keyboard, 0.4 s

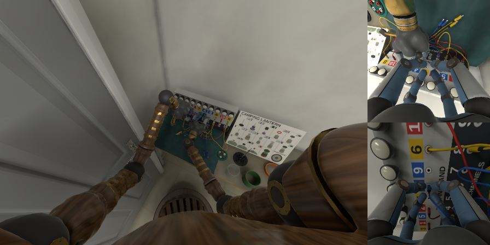R 156 785 626, 44 0 90, -64 70 31, 25, tips 0 -23 179, 22 0 179, 0 22 179, -22 0 179. L 23 691 558, 40 87 29, -82 48 -31, 20, tips 0 20 179, 20 0 179, 0 -20 179, -20 0 179. Base. Head -10 54. Camera 945, 0 81 58, 100 0 0

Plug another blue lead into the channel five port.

R> a3 r1 s7 index -2 0 0 middle 0 -1 0 ring 2 0 -1
